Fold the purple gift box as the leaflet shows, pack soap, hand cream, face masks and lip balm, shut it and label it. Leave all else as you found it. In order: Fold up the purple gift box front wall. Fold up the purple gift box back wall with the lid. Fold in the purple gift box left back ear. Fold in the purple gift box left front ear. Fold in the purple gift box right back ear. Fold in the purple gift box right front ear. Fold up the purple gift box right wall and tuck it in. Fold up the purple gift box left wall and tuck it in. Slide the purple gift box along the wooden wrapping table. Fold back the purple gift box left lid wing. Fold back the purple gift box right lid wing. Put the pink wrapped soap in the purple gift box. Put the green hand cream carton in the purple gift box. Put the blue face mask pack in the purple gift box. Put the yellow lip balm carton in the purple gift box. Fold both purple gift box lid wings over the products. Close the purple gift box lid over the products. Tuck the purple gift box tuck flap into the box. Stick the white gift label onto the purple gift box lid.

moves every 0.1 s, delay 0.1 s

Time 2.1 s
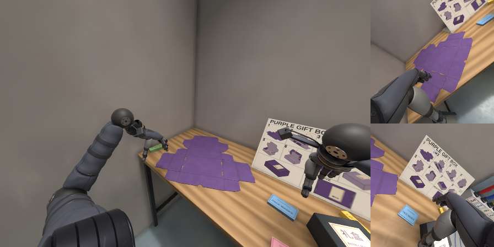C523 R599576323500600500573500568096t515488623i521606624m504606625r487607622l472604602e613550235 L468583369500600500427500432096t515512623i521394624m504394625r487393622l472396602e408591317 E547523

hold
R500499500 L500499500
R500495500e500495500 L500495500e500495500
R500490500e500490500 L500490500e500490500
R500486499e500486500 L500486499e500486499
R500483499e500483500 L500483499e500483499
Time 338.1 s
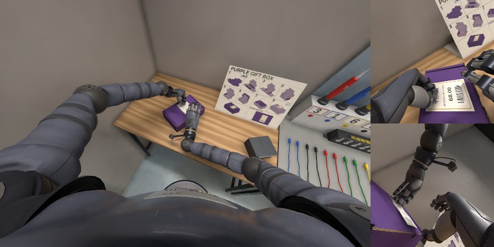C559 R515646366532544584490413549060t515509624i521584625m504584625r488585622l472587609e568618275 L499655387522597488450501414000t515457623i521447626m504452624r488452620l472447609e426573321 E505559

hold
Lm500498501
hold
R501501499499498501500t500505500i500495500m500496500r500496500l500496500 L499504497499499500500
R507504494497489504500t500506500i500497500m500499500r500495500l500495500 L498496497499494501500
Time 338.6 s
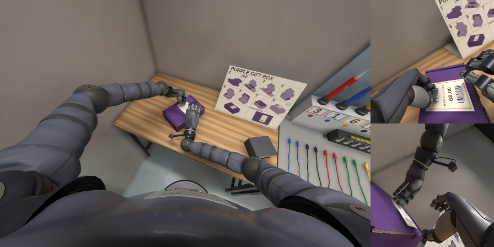C559 R515646366532544584490413549060t515509624i521584625m504584625r488585622l472587609e568618276 L499655387522597488450501414000t515457623i521447626m504452624r488452620l472447609e426573321 E505559

R512507489495479508500t501517499i499491500m500496500r500494500l500494500 L498488496499489502500i500502500r500498501e495476506
R516507486494474510500t500504500i500495500m500495500r500495500 L499487497500484503500
R516506485494473510500t499503500i500495500m500491500r500495500l500496500 L499493497500481504500i500502499
R515507485494473510500t499501500i500495500m500490500r500495500l500496500e549475500 L498497497501478505500
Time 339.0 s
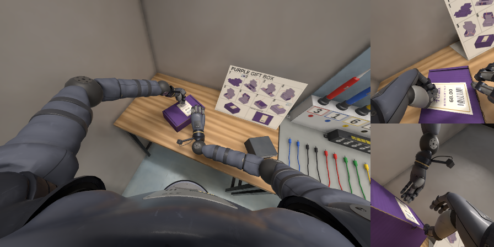C559 R518648362505551586485415551042t516521624i521576625m504580625r488578622l472580609e586614272 L498651386520597491463499407000t515457623i522447626m504450625r488449622l472447609e425566322 E505559

R513508487494474510500t500507500i500491500r500491500l500493500e541473503 L497498499501475505500i500502499
R511510490494476509500t500508500i500495500m500495500r500494500l500490500e529476505 L497499499502474505500m500501500
R509512493495480508500t500502500i500495500m500495500r500494500l500496500e517481508 L497499499502475505500
R504517500496486505500t500502500i500495500m500495500r500494500l500495500 L499499499501484503500
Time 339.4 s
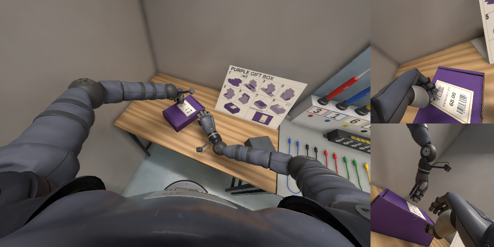C559 R522652355465556575477417551029t515525624i521569625m504570625r488570622l472572610e604604273 L497650385515599499499499400000t515456623i522447626m504450625r488449621l472447609e427568322 E505559

R496521506498492503500t500502500m500495500r500494500l500494500 L500500499
R491523510i500495500m500495500r500494500
R489523511t500503500i500495500m500495500r500494500l501494500
R490518511t500504500i500495500m500495500r500494500l501494500
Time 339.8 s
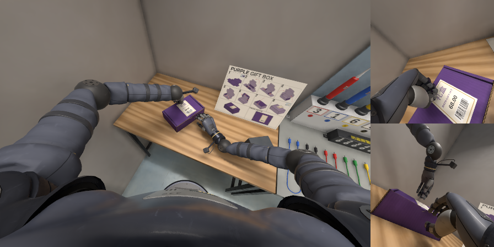C559 R521661357452556567474418551021t515528624i521564625m504564625r488563622l472565610e600603278 L496650385512599502513500401000t515456623i522447626m504451625r488449621l472447609e429569322 E505559

R493512510i500495500m500495500r500494499l500494500 L501501500
R496506505t500504500i500495500m500495500r500494499l500494500 L501506499
Rt500504500i500495500m500495500r500495500l500494500 L500511499
Rt500504500i500495500m500495500r500496500l500495500 L500513500i499503499
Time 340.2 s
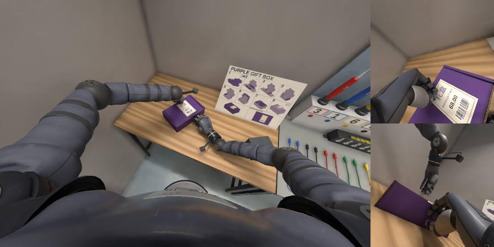C559 R518667361452556567474418551010t515532624i521557625m504557625r488555621l472558610e592606281 L496651385512599502513500401000t515456623i522447626m504451625r488449621l472447609e429570322 E505559

R500500500t500504500i500495500m500495500 L501513499
Rt500504500 L507508491
Rt500505500 L513505483
Rt500505500 L516505479
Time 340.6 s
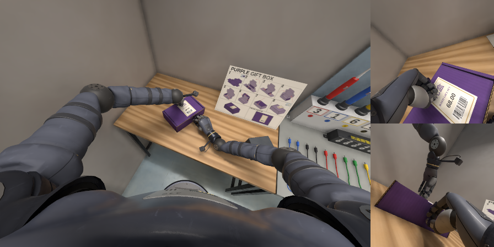C559 R518667361452556567474418551000t515536624i521552626m504551625r488551621l472553610e592606281 L497655384512599502513501401000t515457623i521447626m504452624r488449621l472447609e431573322 E505559

Rt499505500 L516506478m500499501e507502501
Rt500505498i500496498m500498499 L517506478e507503500
Rt502518492i499489495m500495497 L517506478
Rt503523490i498486494m500494497 L517506478
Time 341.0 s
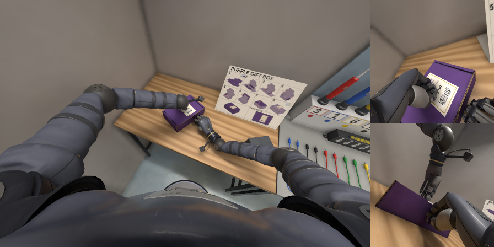C559 R518667361452556567474418551000t515541624i521551626m504550625r488551621l472553610e592606281 L504656376512599503513501401000t515457623i521447626m504452624r488449621l472447609e434574322 E505559

Rt502513495i499492497m500497499 L516505480
Rt501502499i500496499m500499500 L511496487
Rt501499500i502497499m500501500 L503488499
Rm501500500 L495487517e498489504
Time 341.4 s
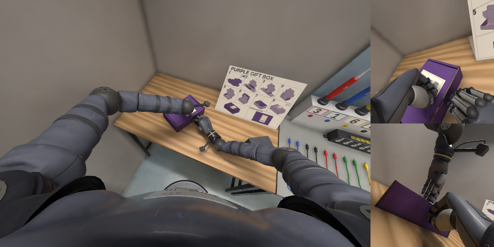C559 R518667361452556567474418551000t514543623i521552626m504549625r488551621l472553610e592606281 L510655368512599502513501401000t515457623i521447626m504451625r488449621l472447609e436575322 E505559

Ri500498499m501500500 L489492531e500489504
Rm500499500 L486495537
L486497538
L489501531
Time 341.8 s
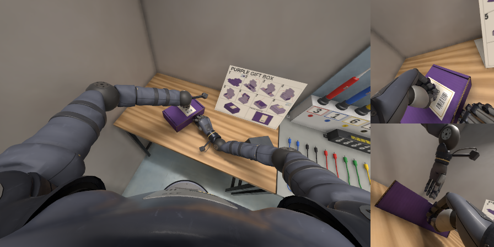C559 R518667361452556567474418551000t515541623i522551625m505550625r488551621l472553610e593606281 L506651380512599502513500401000t515457623i521447626m504451625r488449621l472447609e436571323 E505559

L492506522
R500500500 L496511512
L501514503i500502499
L507510493
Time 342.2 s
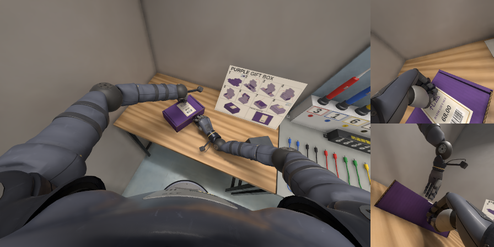C559 R518667361452556567474418551000t515541624i522551625m504549625r488551621l472553610e592606281 L502654390512599501513500401000t515457623i521447626m504451625r488449621l472447609e438573323 E505559

L513505483e505501500
L517506478
Rt501502499 L518506478
L517506478
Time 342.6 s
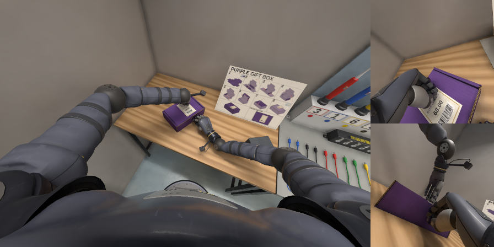C559 R518667361452556567474418551000t515541624i522551625m504549625r488551621l472553610e592607281 L507656386512599503513501401000t515457623i522447626m504452624r488449621l472447609e441574323 E505559

L517506478
L517506478
Rt501503500i499497499 L516507479
L510506485
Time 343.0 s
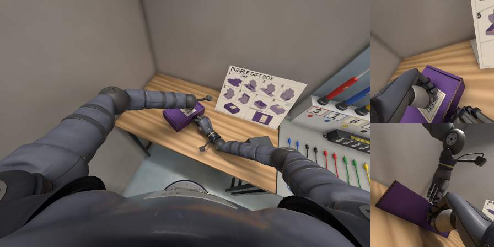C559 R518667361452556567474418551000t515541623i522551625m504549625r488551621l472553610e592607281 L514656377512599503513501401000t515457623i522447626m504452624r488449621l472447609e443576322 E505559

hold
L501506497
hold
R501500499 L501504497
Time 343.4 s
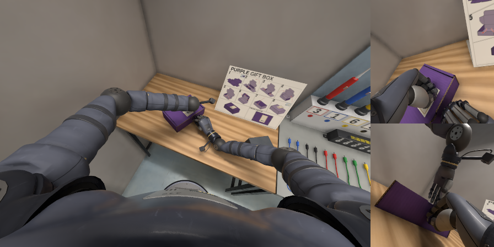C559 R518667361452556567474418551000t515541624i521551626m504549625r488551621l472553610e592607281 L516656374511599503513501401000t515457623i522447625m504452624r488450621l472447609e444577322 E505559

R508496492i500497499 L501494497e498493503
R515491484 L498482496
R517482479t500500499i500500499m500502500r500502500l500502500 L486474493501504498500t500501500i500501500m500498500r500498500l500499500
R515474478t500498500i500503500m500505500r500504500l500504500 L472473487503508497500t500505500i500497500m500495500r500495500l500495500
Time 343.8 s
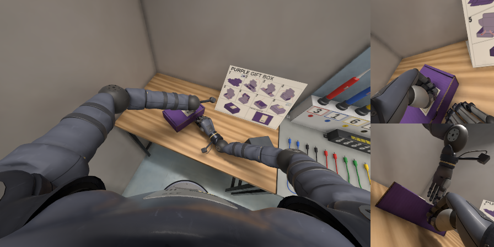C559 R521665357452557567474418551000t515541624i521551626m504549625r488551621l472553610e598605278 L516652373512599502513500401000t515457623i522447625m504450625r488449621l472447609e442574322 E505559

R514467480t500488500i500511500m500515502r500512500l500511500 L460473483504509496500t500512501i500491501m500491501r500491500l500491500e442481494
R514464481t500495501i500505500m500507500r500505500l500506500 L456475481504510495500t500508501i500495500m500494500r500494500l500494500e437481487
R515463481t500490501i500511500m500511500r500510500l501508500 L456475481504511494500t500511501i500491500m500489500r500490500l501492500e437482480
R515466483t500490500i500511500m500509499r500510500l501508500 L456476481504512495500t500504501i500497500m500495500r500495500l500496500e439482474
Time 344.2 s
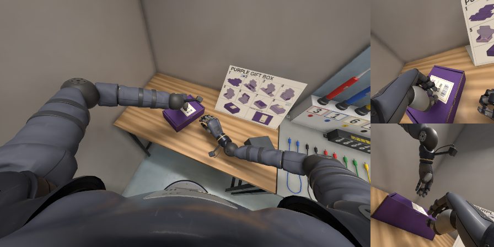C559 R528652348453557567474418551010t515534624i521559625m504560626r488560621l472561610e613598271 L501641367518598506499506400009t515466624i522441626m504443625r488442621l472439609e419566320 E505559

R509479489l501508500 L457475481504512495500t500509500i500491500m500490500r500490500l501491500e441481468
Rl500506499 L460477482504510495500l500492500e449483466
Ri500501500 L474487489502506497500t501504500i499495499
Rl499502500
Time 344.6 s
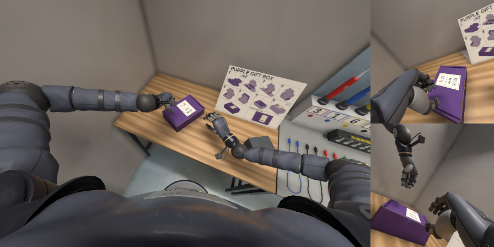C559 R532642344452557567474418551029t514525624i521569625m504569625r488570621l473570609e620592267 L482630359527596509483514402027t514474624i522433626m504433625r488432621l473430610e393558307 E505559

L501500501
hold
R501500500
hold
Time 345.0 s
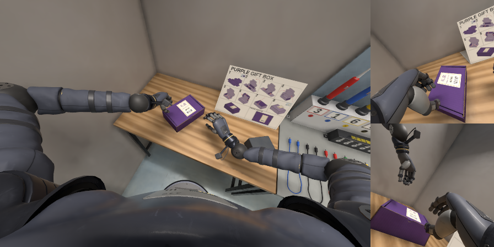C559 R532642343452556567474418551030t514524624i521569625m504569625r488570621l472572609e620592266 L480628357528596508482514403029t515475624i521431625m504431625r488430621l473428610e390557304 E505559

hold
hold
R501500500
R501500499
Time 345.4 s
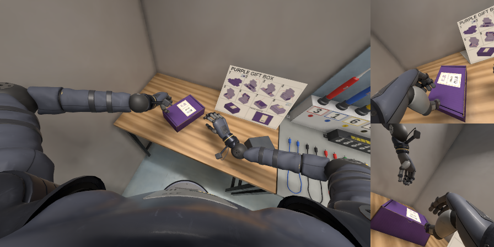C559 R532642344452556567474418551030t514524624i521569625m504569625r488570621l472572609e620592267 L480628358528596508482514403029t515475624i521431625m504431625r488430621l473428609e391557305 E505559

hold
hold
hold
hold
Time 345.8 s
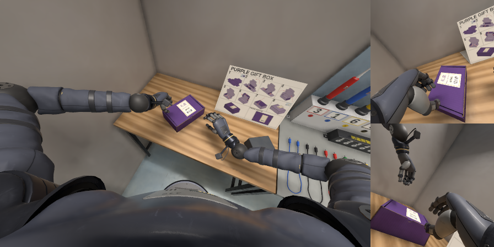C559 R532642343452556567474418551030t514524624i521569625m504569625r488570621l472572609e620592267 L480628358528596508482514403029t515475624i521431625m504431625r488430621l473428610e391557305 E505559

R505493495500503500500t501495500i500505500m500506500r500505500l500505500 L498496500t500506500i500494500m500494500r500495500l500495500
R510486490500507500500m500505500 L496491500t500505500i500495500m500495500r500496500l500496500
R512484488500508500500t500490500i500510500m500510500r500510500l500509500 L495488499t500510500i500490500m500490500r500490500l500491500
R512484489500508500500t500496500i500504500m500503500r500503500l500503500 L495487499t500504500i500497500m500497500r500497500l500497500
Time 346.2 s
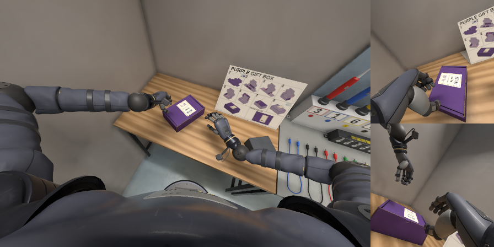C559 R535639341456557569477418552037t515521624i521573625m504573625r488574621l472576609e622591263 L479627357528596508482514403037t515479624i521427625m504427625r488426621l472424610e390556304 E505559

R512485489500508500500t500490500i500510500m500510500r500510500l500510500 L495488499t500510500i500490500m500490500r500490500l500490500
R512484490500508500500t500497500i500503500m500503500r500503500l500503500 L495489500t500503500i500497500m500497500r500497500l500497500
R511484490500508500500t500490500i500510500m500510500r500510500l501507499 L495489500t500510500i500490500m500490500r500490500l501493499
R511484489500508500500t500497500i500502500m500502500r500502500l501502499e507492492 L495489500t500503500i500498500m500498500r500498500l500498499
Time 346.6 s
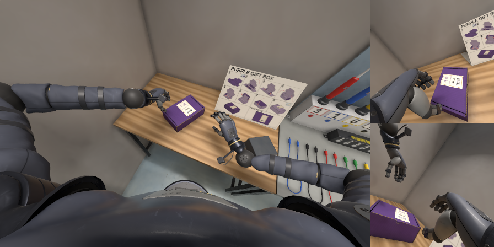C559 R540632337464557574484418555055t515512624i521582626m504582625r488583622l472585610e626588258 L477621357528596508482514403055t515488624i521418625m504418625r488418621l472415610e387553302 E505559

R511485489500508500500t500490500i500510500m500510500r500510500l500509498 L495489500t500510500i500490500m500490500r500490500l500493498
R511486490500508500500t500489500i500511500m500511500r500511500l500510497 L495490499t500511500i500489500m500489500r500489500l500491497
R507491494 L497493499t500510500
Rl500504498 Ll500496499
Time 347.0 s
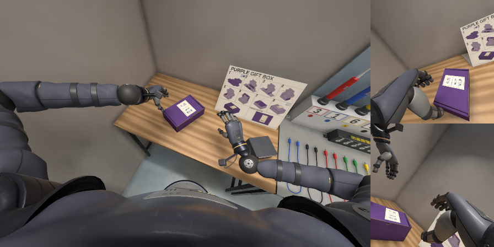C559 R546626332474557578490418557075t515502624i521593626m504592625r488593622l472594607e629586254 L475617357528596508482514403075t515498625i521408625m504408625r487407622l473408608e385550300 E505559

hold
L500501501l500498499
hold
hold
